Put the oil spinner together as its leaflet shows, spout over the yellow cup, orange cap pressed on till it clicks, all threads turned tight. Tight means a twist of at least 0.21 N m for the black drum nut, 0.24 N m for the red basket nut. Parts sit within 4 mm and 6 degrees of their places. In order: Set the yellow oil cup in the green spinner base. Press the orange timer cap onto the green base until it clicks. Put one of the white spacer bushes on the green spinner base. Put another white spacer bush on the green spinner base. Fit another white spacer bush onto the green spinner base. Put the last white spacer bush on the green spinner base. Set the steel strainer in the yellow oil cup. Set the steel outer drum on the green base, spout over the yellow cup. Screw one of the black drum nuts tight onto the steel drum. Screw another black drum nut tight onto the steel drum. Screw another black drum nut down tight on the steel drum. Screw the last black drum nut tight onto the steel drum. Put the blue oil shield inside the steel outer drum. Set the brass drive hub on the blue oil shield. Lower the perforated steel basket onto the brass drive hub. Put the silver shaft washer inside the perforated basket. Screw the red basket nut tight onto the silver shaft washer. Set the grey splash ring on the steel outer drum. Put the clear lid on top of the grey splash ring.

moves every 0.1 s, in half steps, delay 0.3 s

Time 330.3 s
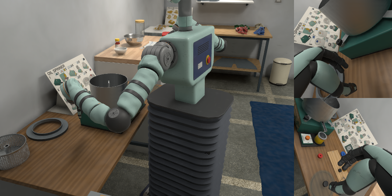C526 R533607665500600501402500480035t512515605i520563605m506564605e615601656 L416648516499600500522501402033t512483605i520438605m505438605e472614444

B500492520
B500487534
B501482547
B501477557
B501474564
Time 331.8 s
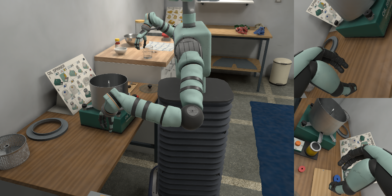C526 R486607671500600500424500435035t512515605i520563605m506564605e563601701 L455648484499600500566500425033t512483605i520438605m505438605e536614446

hold
hold
hold
hold
E491502
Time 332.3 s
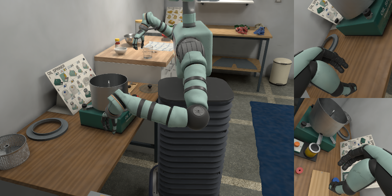C526 R483607669500600501425500434035t512515605i520563605m506564605e558601703 L457649481499600500568500427033t512483605i520438605m505438605e541614448

E468506
E435511
E403516
E379519
E367521
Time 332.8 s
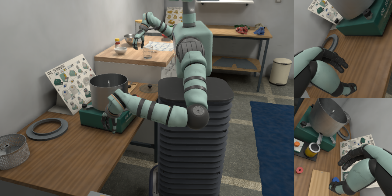C526 R483607669500600501425500434035t512515605i520563605m506564605e558601703 L457648482499600500568500427033t512483605i520438605m505438605e541614448

E369521
E386519
E415514
E450508
hold
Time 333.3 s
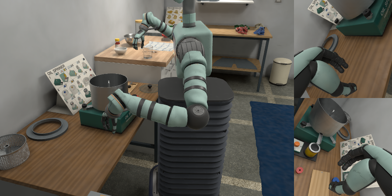C526 R483607669500600501425500434035t512515605i520563605m506564605e558601703 L457648482499600500568500427033t512483605i520438605m505438605e541614448

hold
hold
hold
hold
hold
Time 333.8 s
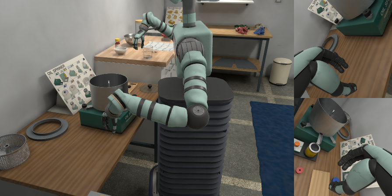C526 R483607669500600501425500434035t512515605i520563605m506564605e558601703 L457648482499600500568500427033t512483605i520438605m505438605e541614448

R494520507
R484546515
R475570525
R469588532500500500500e491568467
R468594532496492495500e476562467
R466596533491484488500e463544476
R462596534490480485500e448530484
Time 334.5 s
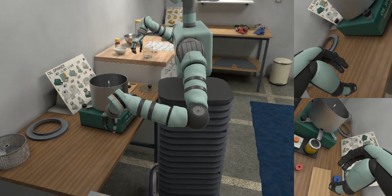C526 R480617673500600500425500434035t512515605i520563605m506564605e558608700 L457648482499600500568500427033t512483605i520438605m505438605e541614448

R461596537489480483500e436522485
R461594537488478481500e425514485
R461594537491478482500e415510482
R466594533494482485500e417512475
R474592526496488489500
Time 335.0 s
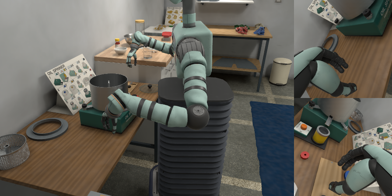C526 R470644682512599492436502423035t512515605i520563605m506564605e546620694 L457648482499600500568500427033t512483605i520438605m505438605e541614448

R486578514498494494500
R495556504502498499500
R501528502
R503506501
hold
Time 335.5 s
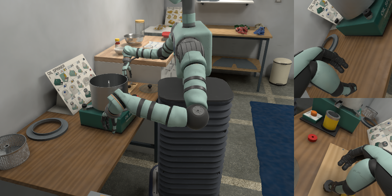C526 R462670689527595486448502415036t512515605i520563605m506564605e525623687 L457648482500600500568500427033t512483605i520438605m505438605e541614448

hold
hold
hold
R500496500
hold
hold
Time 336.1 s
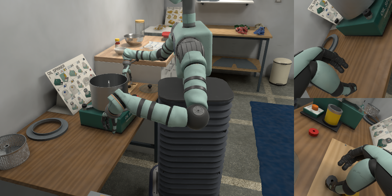C526 R462674689527596488448503415036t512515605i520563605m506564605e524624685 L457648482500600500568500427033t512483605i520438605m505438605e541614448

hold
R501516497
R501532497
R501532497
R501530497t500503500i500497500m500497500
R502528499t500506500i500495500m500495500
R502522499i500495500m500495500
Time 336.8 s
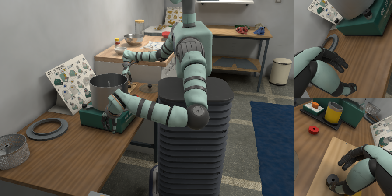C526 R461677689527595487448503415036t512515605i520563605m506564605e523625684 L457648482499600500568500427033t512483605i520438605m505438605e541614448

R502512499t500505500i500495500m500495500
Rt500504500i500495500m500495500
Rt500504500i500495500m499495500
Rt500501500i500499500m499499500
Rt501505499i499499500m500498499
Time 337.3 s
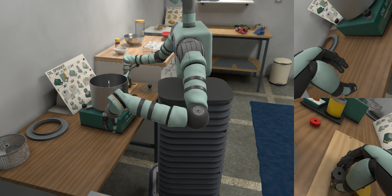C526 R461685689527595487448503415025t513521605i520558605m506558605e520626682 L457648482499600500568500427033t512483605i520438605m505438605e541614448

Rt501508498i499498499m500497499
R503496501t501509498i499497499
R499478498t501513496i499494498m499494498
R496456491t501514496i499493498m499492497
R487442468t501515496i499492498m500491497
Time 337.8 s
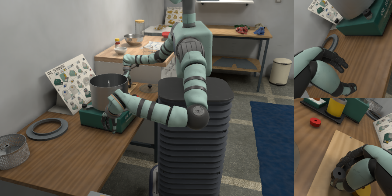C526 R461685689527596487448503415022t513522605i520556606m506557605e520626682 L457648482499600500568500427033t512483605i520438605m505438605e541614448

R476436445
R467442429498504501500t500514496
R462450420497508499500e487508484
R460458415497510499500
R459462413498514501500
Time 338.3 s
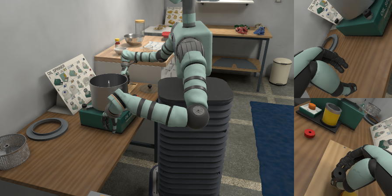C526 R459676684527596488448504415020t513523604i520555605m505556605e523626684 L457648482499600500568500427033t512483605i520438605m505438605e541614448

R459464413498516501500
R461468412498516501500
R462470410500516500500e471514466
R464470409500516500500e472514462
R467470407498516501500e472510462
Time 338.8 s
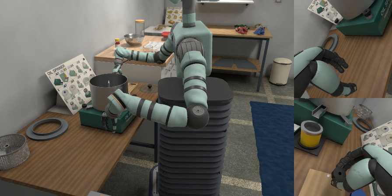C526 R447663659526595485439504421020t512523604i520555605m506556605e519628679 L457648482500600500568500427033t512483605i520438605m505438605e541614448

R469472407499516503500e472508462
R470474409499514503500e469508459
R470474409498514501500e465504456
R472476412500510500500e463500455
R475482420
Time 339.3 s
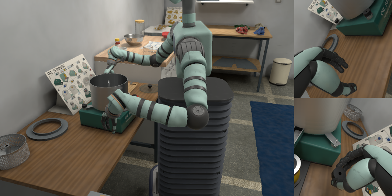C526 R437656636524595482429504430020t512523604i520555605m506556605e511631669 L457648482500600500568500427033t512483605i520438605m505438605e542614448

R482494445498502501500
R493504471
R500506489
R502500499
R501498504501500502500
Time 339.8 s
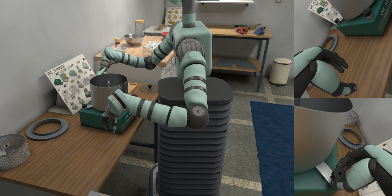C526 R428651611522595480423504437020t512523604i520555605m506556605e502630658 L457649481500600500568500427033t512483605i520438605m505438605e541614448

hold
hold
hold
R503496501
R504500500
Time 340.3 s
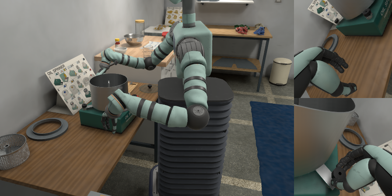C526 R428652609521596480423504437020t512523604i520555605m506556605e502631656 L457648482499600500568500427033t512483605i520438605m505438605e542614448

R507508501500500504500
R507514501
R503516503
R503512503
R503504501
hold
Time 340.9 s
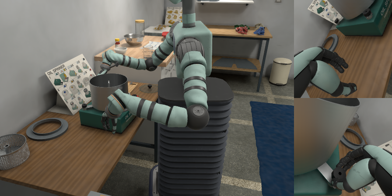C526 R429655609520596479422502437020t512523604i520555605m506556605e503632656 L457648482499600500568500427033t512483605i520438605m505438605e542614448

hold
hold
hold
R503502501
R501506502
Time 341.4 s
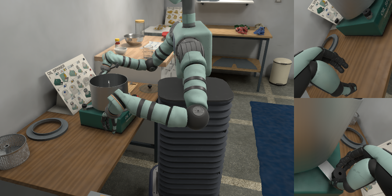C526 R429656609520596479423502437020t512523604i520555605m506556605e504633656 L457649482500600500568500427033t512483605i520438605m505438605e542614448

hold
R503500501
hold
hold
Rt501511497i500495499m499494498
Rt500504499i500498499m500498499
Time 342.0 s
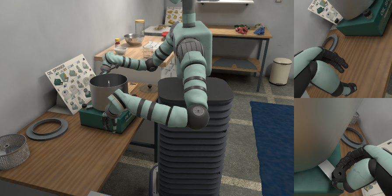C526 R429657609519596479422502437020t512523604i520555605m505556605e504633656 L457648482499600500568500427033t512483605i520438605m505438605e542614448

Rt500499500i500501500m500501500
Rt500499500i499502500
Rt500498500i500502500m500502500
Rt500498500i500502500m500502500
Rt500497500i500503500m500503500
hold
R506496500t501499500m500501500
R525496492
R539498489
R514498503
R479496523m500497499
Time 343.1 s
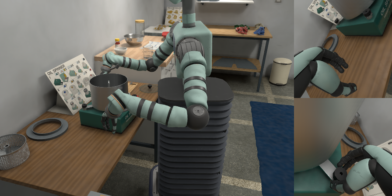C526 R430658609520596479422502437029t512519604i520560605m506561606e505633656 L457649482500600500568500427033t512483605i520438605m505438605e542614448

R469498542m499496499e481486501
R471498546m499494498
R466498511m499494498
R466498473i499494499m500499500
R495496465i500498500m500501501
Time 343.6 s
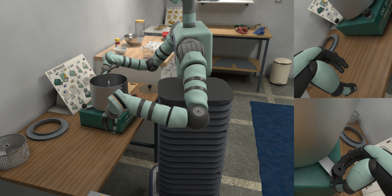C526 R428658613520596479423502437032t513519604i521565606m506561606e505633657 L457649481499600500568500427033t512483605i520438605m505438605e542614448

R527496476m500502501
R529496469i500501500
R519496462t506504500
R533498485t508508500
R548498518t505509499
